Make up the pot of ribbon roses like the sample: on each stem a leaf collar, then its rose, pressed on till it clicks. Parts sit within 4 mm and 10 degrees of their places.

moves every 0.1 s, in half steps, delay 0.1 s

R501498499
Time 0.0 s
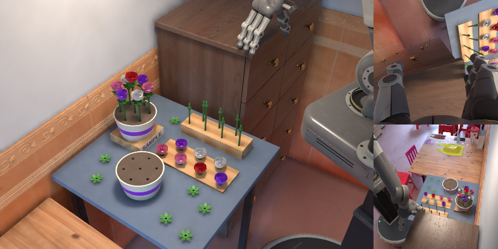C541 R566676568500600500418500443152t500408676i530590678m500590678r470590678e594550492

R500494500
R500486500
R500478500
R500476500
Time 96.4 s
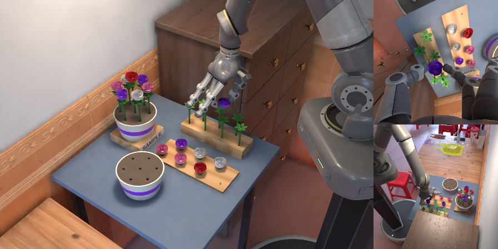C541 R529710526497600498415496447033t500471676i530622660m500528678r470618663e552559477

R500512500i500499500
R500522500
R503532500
R503532500
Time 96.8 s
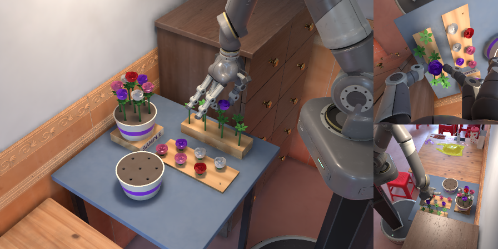C541 R529713526497600498415496447033t500471676i530621660m500528678r470618663e551560479

R500524500
R500512500
hold
R499502499
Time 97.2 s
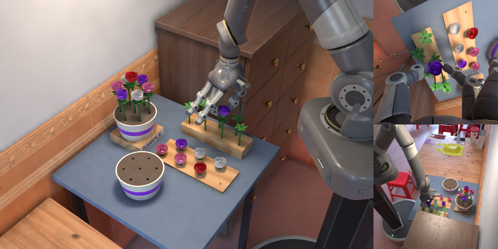C541 R529718526497600498415496447033t500471676i530621659m500528678r470618663e549563482

R499506499
R500508500
R500508500
R500506500
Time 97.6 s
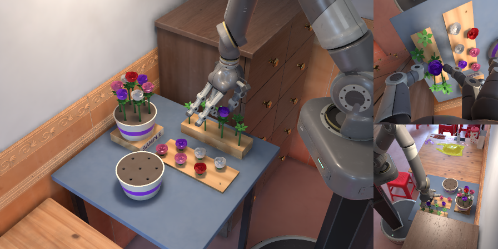C541 R529720526497600498415496447033t500471676i530621659m500528678r470618663e548564483

R501504501
R501504501
hold
hold
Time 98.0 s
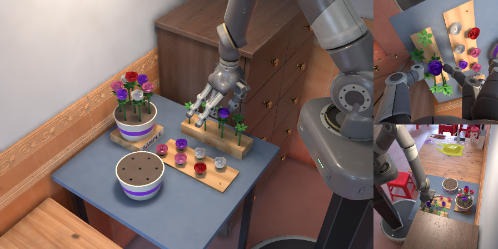C541 R529721526497600498415496447033t500471676i530621659m500528678r470618663e548564484

hold
hold
R500502500
R499504499t500501500m500499500r500504497
Rt500501500r500501499
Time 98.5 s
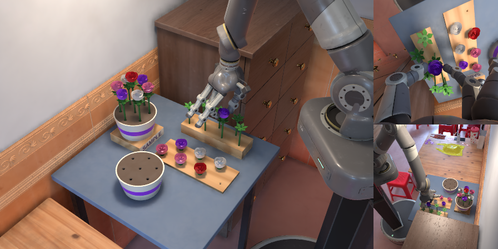C541 R529721526497600498415496447033t500471676i530621659m500528678r470618663e548565484

Rt500499500m500501500r500499500
Rt500498500m500502500r500499501
Rt500496500m500504500
Rt500495500m500505500
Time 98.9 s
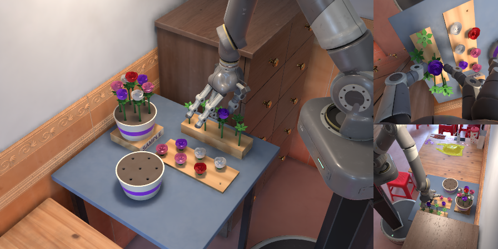C541 R529721526497600498415496447036t500470676i530621659m500529678r470619662e548565484

Rt500494500i500502499r500502498
Ri500503498m500503500r500504497
Rr500504496
Ri500501499r500505496
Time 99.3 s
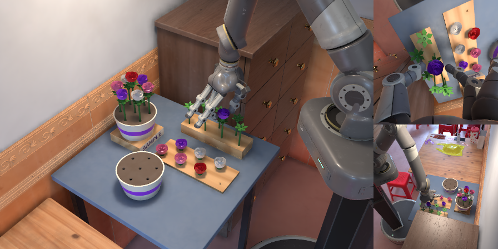C541 R529721526497600498415496447047t500464676i530624658m500534678r470621661e548565484

R500498500
R500486500
R500474500t500504500m500496500r500501499
R500468500t500504499i500499501m500495499r500499501
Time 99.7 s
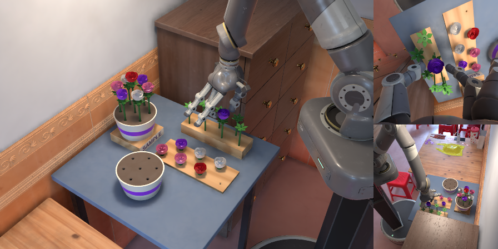C541 R529719526497600498415496447048t500463676i530624657m500534678r470624657e548564483

R500470500t500504500i500501500m500497500r500500499
R500482500t500503499i500500501m500496499r500499501
Rt500501500i500500499m500501500r500501499
Ri500499500m500501500
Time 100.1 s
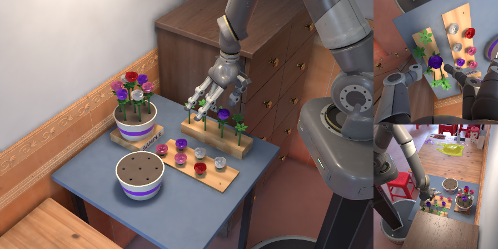C541 R529714526497600498415496447039t500467676i530624658m500529678r470624657e551561480

Rt500504500i500501499m500497500
Rt500512500m500489500
hold
Rt500501500m500499500
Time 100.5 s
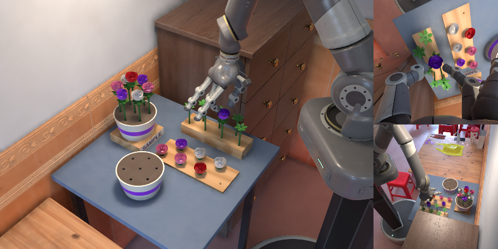C541 R529714526497600498415496447027t500474676i530625657m500524678r470625657e551561480

Rt500504499i500497503m500495499r500497503
Rt500501500i500500501m500500501r500500501
Rt500504499i500499501m500495499r500498501
Rt500506498i500495504m500492497r500496503
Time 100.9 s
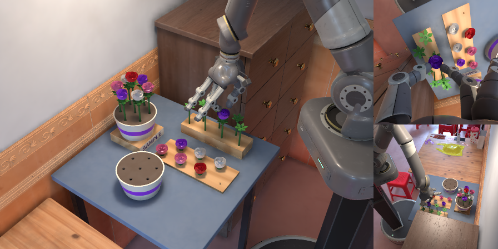C541 R529714526497600498415496447020t500477675i530624657m500521678r470624658e551561480

Rt500499500i500501499m500499500r500502498
Rt500501500i500503497m500498500r500504496
Rt500500501i500506494m500502502r500507494
Ri500504496m500499500r500505496
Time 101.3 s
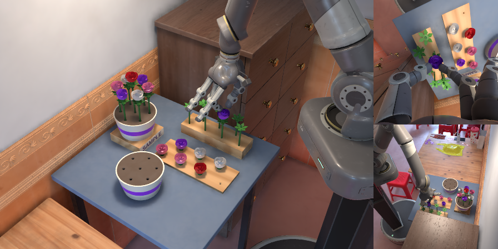C541 R529714526497600498415496447014t500479675i530620661m500517677r470619662e551561480

Ri500505496m500501501r500505495
Ri500505496m500497499r500502498
Rt500499501m500501501
R500506500t500502500i500502498m500497499r500499501
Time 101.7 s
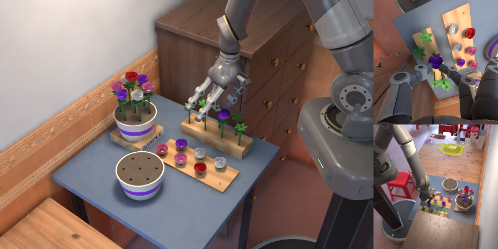C541 R529714526497600498415496447013t500480675i530623659m500516677r470624657e551561480

R500510500t500500501i500501498m500501501r500501500
R500510500i500501499
R500508500
R500508500m500501500
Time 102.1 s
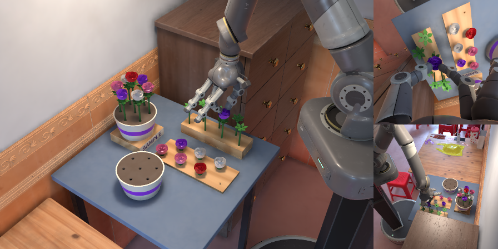C541 R529716526497600498415496447014t500480676i530624657m500517678r470625657e550562481

R500510500
R500512500t500500499
R501512499
R500512497
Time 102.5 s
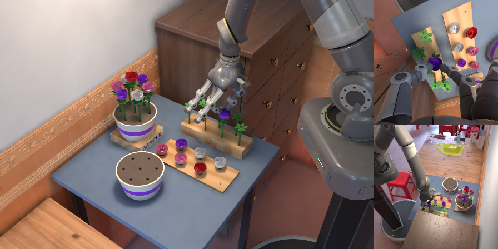C541 R529717526497600498415496448016t500480675i530625657m500520678r470624658e550562482

hold
Rt500503500i500498502m500493498r500499500
Rt500504499i500494505m500490497r500496503
Ri500493506r500495504
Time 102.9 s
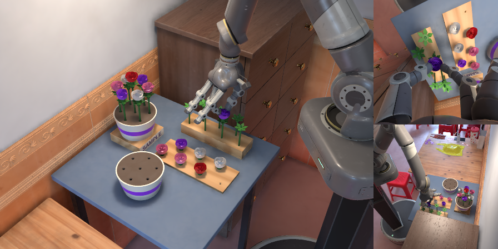C541 R529717526496600498415496447018t500480675i530624658m500521679r470621660e550562482

Ri500494505r500498502
R500506497i500495504m500491497r500503498
R500494497t500498500i500499501m500496498r500505496
R500484500t500489501i500504496m500507499r500505496
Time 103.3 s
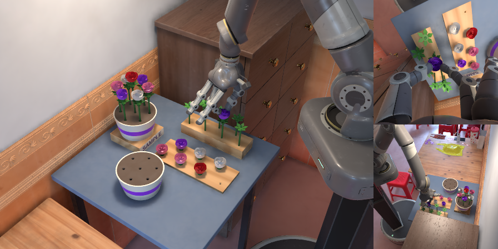C541 R529717526497600498415496447016t500480675i530616664m500520678r470617664e550562482

R500486500t500483501i500508493m500516500r500506494
Rt500484501m500516501r500505495
Rt500490500r500505496
R500502500r500503497
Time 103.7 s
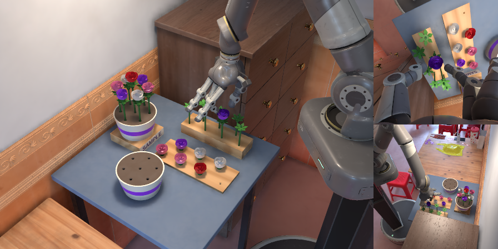C541 R529715526497600498415496447044t500465676i530623658m500533678r470620661e551561480

R500504500m500502500r500505496
R500506500r500502498
R500510500
R500512500
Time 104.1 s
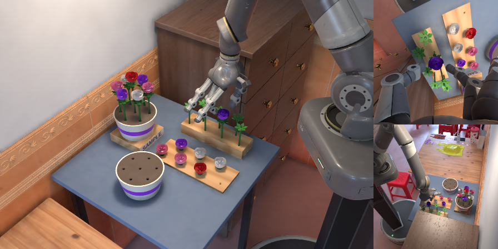C541 R529716526497600498415496448050t500462676i530624657m500535678r470624657e550562481

R500514500
R500516500
R500520500
R500518500
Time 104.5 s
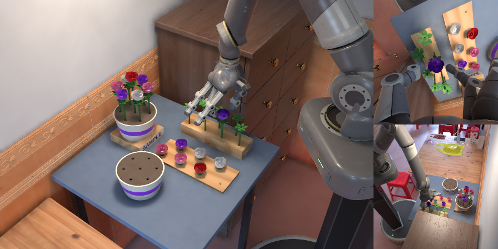C541 R529720526497600498415496447050t500462676i530624657m500535678r470625657e549563483

R500510500
hold
hold
R500500500t500504500m500496500
Rt500505500m500495500
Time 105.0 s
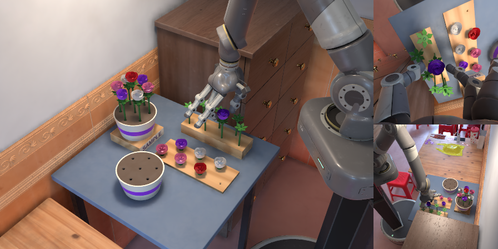C541 R529722526497600498415496447050t500462676i530624657m500535678r470625657e548565485

hold
Rt500505500m500496500
Rt500502499i500499500m500496499r500499501
Rt500502500i500501499m500498500r500501500
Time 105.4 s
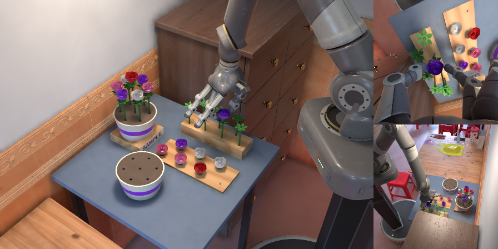C541 R529722526497600498415496447039t500468676i530624657m500530678r470625657e548565485

Ri500500501m500497500r500499501
Rt500505499i500497503m500493498r500496504
Rt500507498i500493506m500488497r500492507
Rt500507498i500490509r500491507
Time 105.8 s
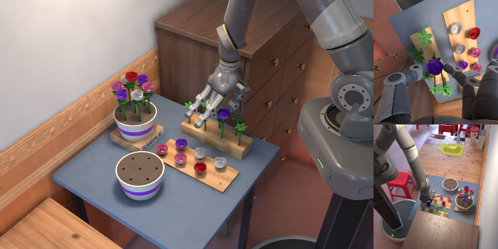C541 R529722526497600498415496447036t500469675i530621660m500528678r470622660e548565485

Rt500508498i500492506r500491507
Ri500494504r500492506
Ri500494504r500492505
R500498500i500493504
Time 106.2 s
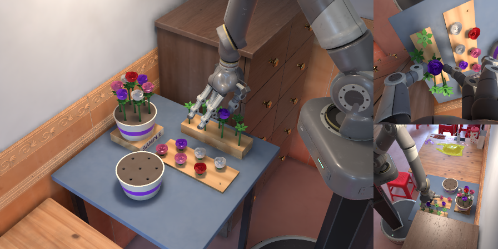C541 R529722526497600498415496447033t500470675i530611668m500526677r470611668e548565485

R500490500t500505499i500494504m500493498r500496503
R500476500t500503500i500495503m500495499r500495503
R500452500t500502500i500498501m500497500r500498501
R499430499t500501500i500503498m500499500r500506496e523462451
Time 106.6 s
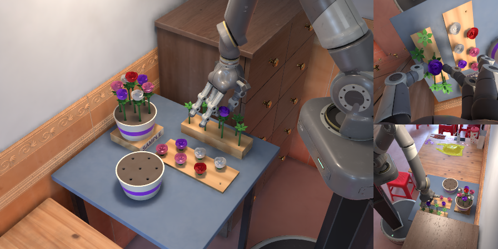C541 R529718526497600498415496447032t500471675i530604673m500526677r470604673e549563483

R486412488500498500500i500505497r500514491e529456437
R468408475500494500500t500499500i500507495m500500499r500515490e536458433
R444432457499488499500i500507495r500510493e520474443
R420462438499484499500t500501500i500507495m500499500r500507495e497490453
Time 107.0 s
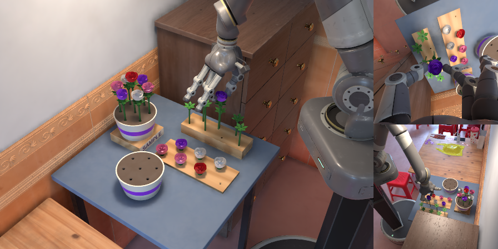C541 R524699522496600498417495445033t500470675i530609669m500527677r470614666e557554470

R406484429499482499500i500506496m500498500r500504496
R404494426500480500500t500504499i500501499m500494499r500501499
R406496426500480500500i500496503m500495499r500497503
R406496426500482500500t500502500m500497500r500493505
